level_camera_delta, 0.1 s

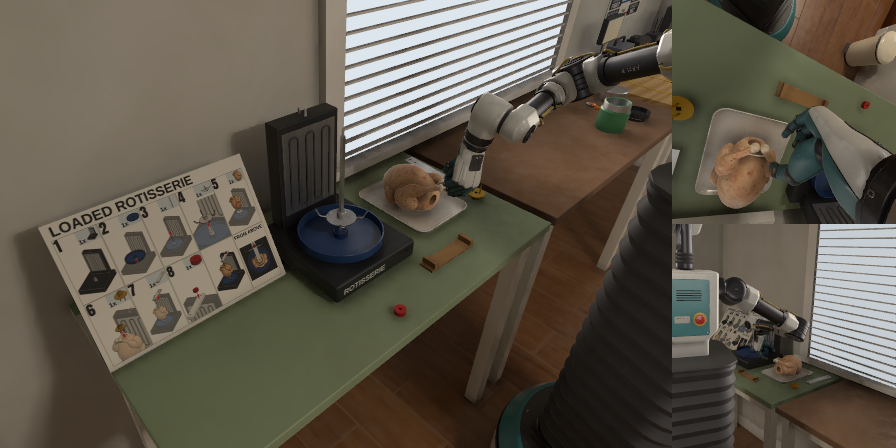R 297 644 1056, -40 68 61, 17 71 -68, 28, tips 15 17 124, 15 76 125, 7 43 74, -10 41 66, -22 39 60. Base. Camera 1609, 1 60 80, 100 -1 0

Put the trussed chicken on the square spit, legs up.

R513501506508483494499t500500500i500500500m500500500l500500500 B500500500
